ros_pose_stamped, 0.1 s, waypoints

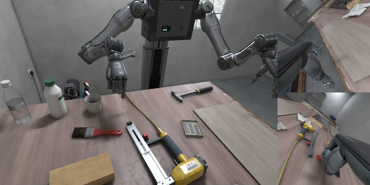R 610 -475 147, 23 -2 -97, 97 -9 24, 0, tips 25 52 95, 20 57 148, 7 52 88, -12 48 79, -26 46 71. L 729 266 154, 0 0 -100, -100 0 0, 114, tips 18 13 147, 25 -124 148, 5 -125 149, -15 -125 145, -33 -123 122. Camera 1205 -596 571, -79 27 -56, 29 95 4
right_pose: {position: {x: 0.6096, y: -0.4747, z: 0.1474}, orientation: {x: 0.732, y: 0.671, z: 0.082, w: 0.086}}
right_gripper: {position: 0.0000}
right_thumb: {thumb_x: 0.0255, thumb_y: 0.0524, thumb_z: 0.0955}
right_index: {index_x: 0.0204, index_y: 0.0569, index_z: 0.1482}
right_middle: {middle_x: 0.0074, middle_y: 0.0518, middle_z: 0.0884}
right_ring: {ring_x: -0.0118, ring_y: 0.0480, ring_z: 0.0791}
right_little: {little_x: -0.0264, little_y: 0.0456, little_z: 0.0714}
left_pose: {position: {x: 0.7295, y: 0.2656, z: 0.1543}, orientation: {x: -0.707, y: 0.707, z: 0.002, w: 0.000}}
left_gripper: {position: 0.1142}
left_thumb: {thumb_x: 0.0179, thumb_y: 0.0126, thumb_z: 0.1470}
left_index: {index_x: 0.0251, index_y: -0.1241, index_z: 0.1484}
left_middle: {middle_x: 0.0047, middle_y: -0.1245, middle_z: 0.1491}
left_ring: {ring_x: -0.0149, ring_y: -0.1253, ring_z: 0.1446}
left_little: {little_x: -0.0334, little_y: -0.1230, little_z: 0.1224}

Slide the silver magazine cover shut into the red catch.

right_pose: {position: {x: 0.6246, y: -0.4742, z: 0.0803}, orientation: {x: 0.740, y: 0.650, z: 0.112, w: 0.129}}
right_thumb: {thumb_x: 0.0254, thumb_y: 0.0523, thumb_z: 0.0954}
right_index: {index_x: 0.0206, index_y: 0.0568, index_z: 0.1482}
right_middle: {middle_x: 0.0073, middle_y: 0.0518, middle_z: 0.0889}
right_ring: {ring_x: -0.0116, ring_y: 0.0480, ring_z: 0.0787}
left_pose: {position: {x: 0.7288, y: 0.2652, z: 0.1545}, orientation: {x: -0.707, y: 0.707, z: 0.001, w: 0.000}}
